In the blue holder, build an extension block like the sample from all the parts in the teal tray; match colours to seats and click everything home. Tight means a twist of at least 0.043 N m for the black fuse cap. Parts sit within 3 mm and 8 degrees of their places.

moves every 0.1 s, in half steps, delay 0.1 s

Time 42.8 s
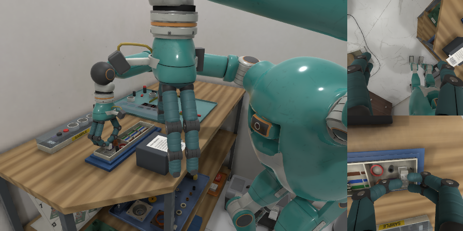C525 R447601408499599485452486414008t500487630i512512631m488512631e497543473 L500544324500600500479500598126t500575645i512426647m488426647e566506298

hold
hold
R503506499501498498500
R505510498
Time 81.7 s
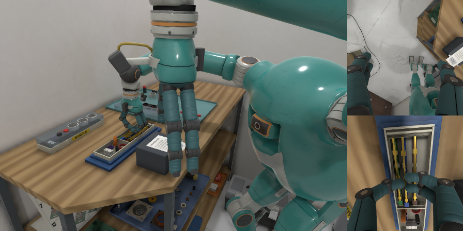C525 R464606443499600505587503451000t500491630i512507631m488507631e504542503 L500544324500600500479500598126t500575645i512426647m488426647e566506298

hold
R500500500499500502500
R500500500
hold
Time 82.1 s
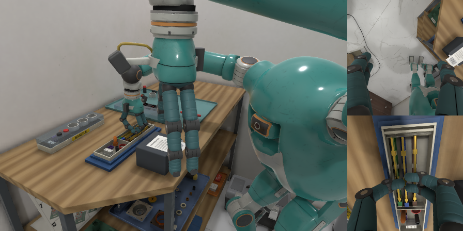C525 R464607443498600501587503451000t500491630i512507631m488507631e505543505 L500544324500600500479500598126t500575645i512426647m488426647e566506298

Rt500509493i500493496m500492495
Rt500503498i500497499m500497499
Rt500499500i500501500m500501500
Rt500498500i500502500m500502500
Rt500496500i500504500m500504500
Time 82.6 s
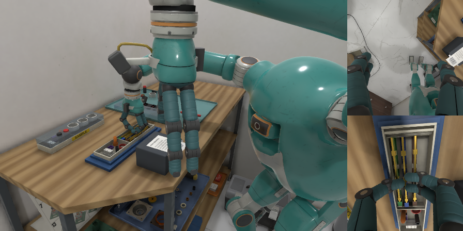C525 R464607443497600501587503451000t500491630i512507631m488507631e505543505 L500544324500600500479500598126t500575645i512426647m488426647e566506298

Rt500493500i500508500m500508500
Rt500495500
Rt500497499i500504499m500504499
hold
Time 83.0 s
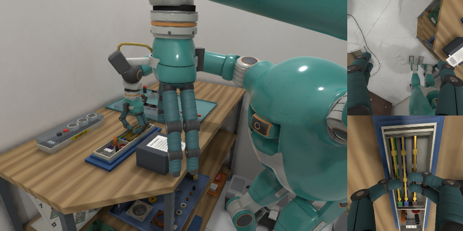C525 R464607443497600501587503451012t500485630i512514631m488514631e505543505 L500544324500600500479500598126t500575645i512426647m488426647e566506298

hold
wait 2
R500488500
R500474500498504499500i500501500m500501500
R496474498498522499500
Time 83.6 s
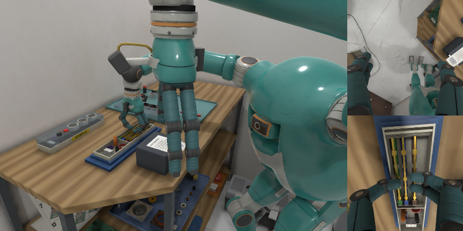C525 R464604443498600501587503450013t500484629i512514630m488514631e505542505 L500544324500600500479500598126t500575645i512426647m488426647e566506298

R496486498497544496500
R496494495496558494500
R496498495494566495500e499492497
R496498494494568495500
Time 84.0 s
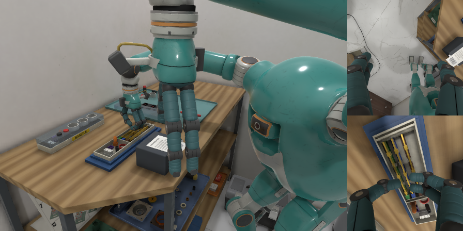C525 R464602442501600499566499425014t500484629i512515630m488515631e505542504 L500544324500600500479500598126t500575645i512426647m488426647e566506298

R496498495495568497500
R496500495495568497500
R496500495492568498500
R496500495492568498500
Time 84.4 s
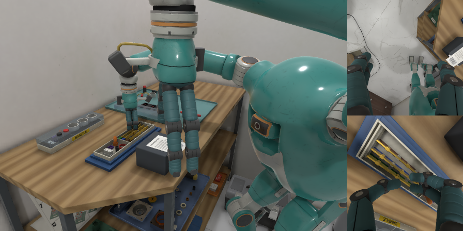C525 R463602441501600494520494402014t500484629i512515630m488515631e505541505 L500544324500600500479500598126t500575645i512426647m488426647e566506298

R498502495493568501500e504494509
R498502495493570501500
R497504496493566501500
R497512496495548502500
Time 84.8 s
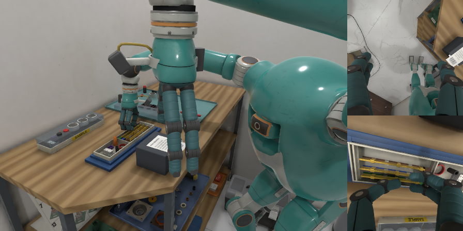C525 R462602440496599489470488405014t500484629i512515630m488515631e506540507 L500544324500600500479500598126t500575645i512426647m488426647e566506298

R499516497497530501500
R500512500499514502500
hold
R500500500500500500500
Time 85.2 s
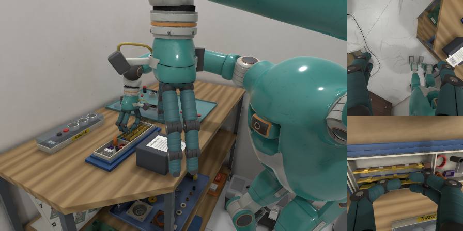C525 R462605439493599488452486413014t500484629i512515630m488515631e507541508 L500544324500600500479500598126t500575645i512426647m488426647e566506298

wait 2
R503506499
R505512498
R504516500
R502516501
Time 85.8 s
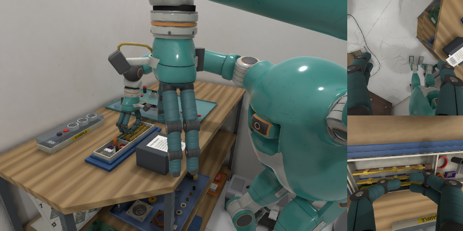C525 R462606439493599488452486413014t500484629i512515630m488515631e507542508 L500544324500600500479500598126t500575645i512426647m488426647e566506298

R500516500
R500522500
R500526500t500498503
R501530498
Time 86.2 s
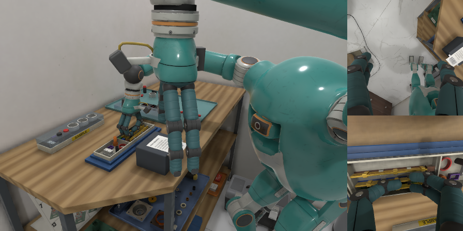C525 R462608439493599488452486413013t500485627i512515630m488515630e507543508 L500544324500600500479500598126t500575645i512426647m488426647e566506298

Rt500498504
R501530498t500497505
Rt500497506m500500501
hold
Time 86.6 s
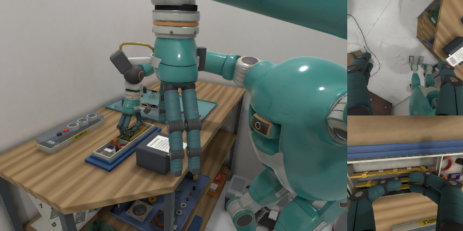C525 R462608439493599489452487413013t500485626i512515630m488515630e507543508 L500544324500600500479500598126t500575645i512426647m488426647e566506298

Rt500496507
R501524498e501502503
R499516497t500495508
R499510497m500500501
R499504497t500494508
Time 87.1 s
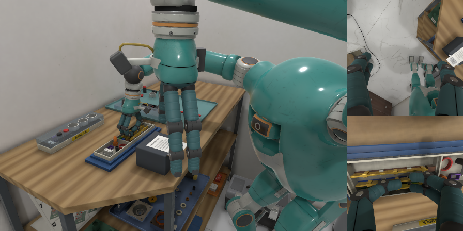C525 R462608439493599489452487413013t500485628i512515630m488515631e507542508 L500544324500600500479500598126t500575645i512426647m488426647e566506298

R500496500
R502490501
R502490501m500500499
R502492501t500498500
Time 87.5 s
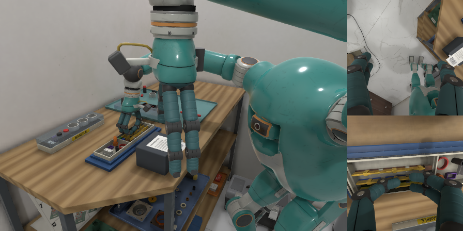C525 R462606439493599489452487413016t500482634i512515630m488515631e507541508 L500544324500600500479500598126t500575645i512426647m488426647e566506298

R506496496t500503495
R515500492
R519500489
R519502489t500502498
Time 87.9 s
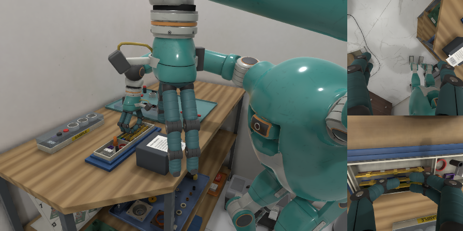C525 R464605438493599488452486413016t500482632i512515630m488515630e507541508 L500544324500600500479500598126t500575645i512426647m488426647e566506298

R511506492t500501499
R504512497
R500516500
R500518500
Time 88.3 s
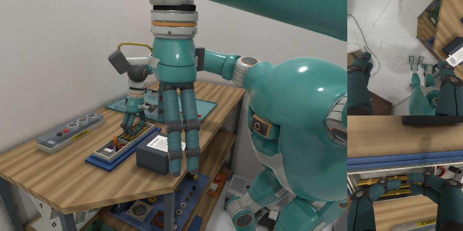C525 R466606437493599488452486413014t500484630i512515630m488515630e507541508 L500544324500600500479500598126t500575645i512426647m488426647e566506298

R500518500
R500522500
R500526500
R501530498t500498503
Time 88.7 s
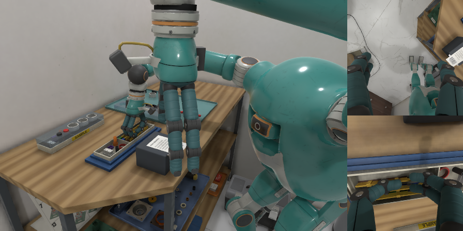C525 R467608437493599488452486413012t500486627i512515630m488515630e507542508 L500544324500600500479500598126t500575645i512426647m488426647e566506298

R501530498t500497504
Rt500497505
Rt500496506
Rt500496507
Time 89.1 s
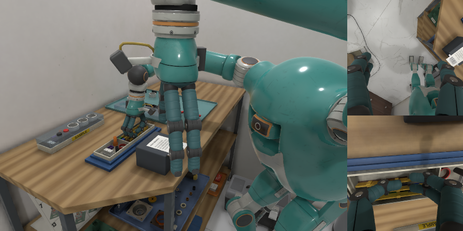C525 R467608437493599489452487413012t500486626i512515630m488515630e507542508 L500544324500600500479500598126t500575645i512426647m488426647e566506298

Rt500495507
R499522497t500495508
R499516497t500494508
R499510497t500494508
R500504500t500494508
R500490500t500494507e503488504
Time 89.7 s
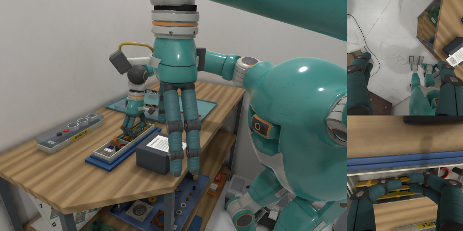C525 R466607437493599489452487413013t500485629i512515630m488515630e507542508 L500544324500600500479500598126t500575645i512426647m488426647e566506298

R499476502499500497500
R497474514500500491500
R497480528501498480500t500502496
R495490536501498471500t500504494
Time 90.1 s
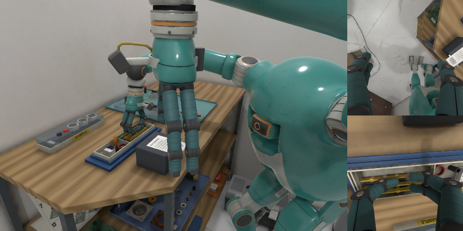C525 R466603438496599489452488413018t500480635i512515630m488515630e507540508 L500544324500600500479500598126t500575645i512426647m488426647e566506298

R495500536502498470500
R497512528501498476500
R500520518500500487500
hold
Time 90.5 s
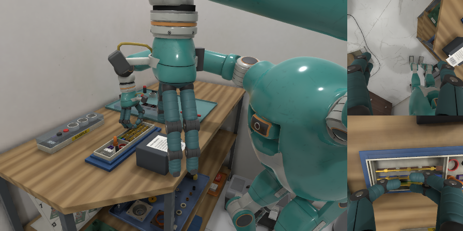C525 R466603446517598490452499412014t500484630i512515630m488515630e506542506 L500544324500600500479500598126t500575645i512426647m488426647e566506298

R501504503501500498500
hold
hold
R500506500
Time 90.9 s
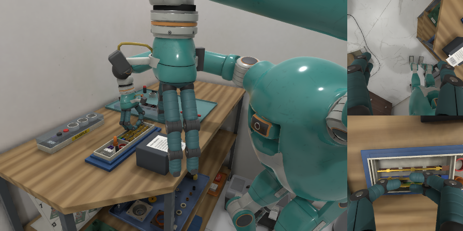C525 R466605446519598490452500412014t500484629i512515630m488515630e506543506 L500544324500600500479500598126t500575645i512426647m488426647e566506298

R501510498501500503500
R501516498
R500516500
R499518502
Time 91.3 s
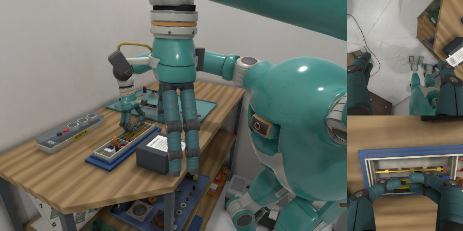C525 R466606446518598490452500412014t500484629i512515630m488515630e506543506 L500544324500600500479500598126t500575645i512426647m488426647e566506298

R501522503m500501502
R501526503
R500530504m500501504
Rm500502505
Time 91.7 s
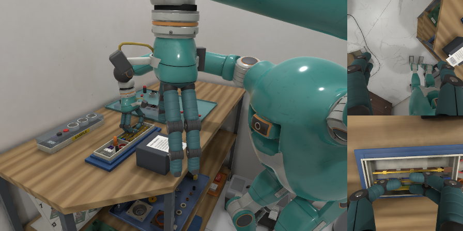C525 R466608445516598490452499412014t500484628i512515630m488514627e506544507 L500544324500600500479500598126t500575645i512426647m488426647e566506298

Rt500501502m500502506
Rm500503507
hold
Rt500501503m500504508
R502524505m500504508
R502518505m500504508
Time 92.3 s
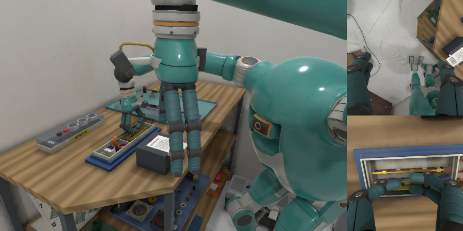C525 R466607445516598490452498412014t500484629i512515630m488514628e506544507 L500544324500600500479500598126t500575645i512426647m488426647e566506298

R502512505m500505508
R502504505t500501500m500503505e499494497
R502488505i500499500m500503504
R504470506499496497500t500500499
